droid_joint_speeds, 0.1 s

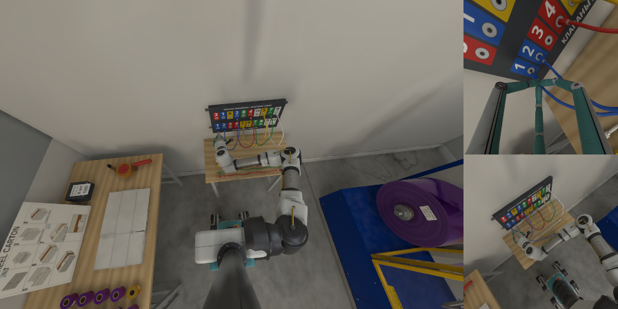R joints 72 25 -109 107 3 -75 -76, 681 29 172, 85 8 -52, -52 -4 -86, 3, tips 0 -10 200, 7 0 196, -6 -2 196. Torso joints 431. Base. Camera 46 -11 1136, 44 -4 -90, -9 -100 0

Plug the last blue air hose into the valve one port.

[0.00, -0.03, 0.01, -0.07, 0.01, 0.05, -0.01, 0.94, 0.000, 0.000, 0.000, 0.000, 0.000, 0.000, 0.000, 0.000, 0.000, 0.000, 0.000, 0.000, 0.00]
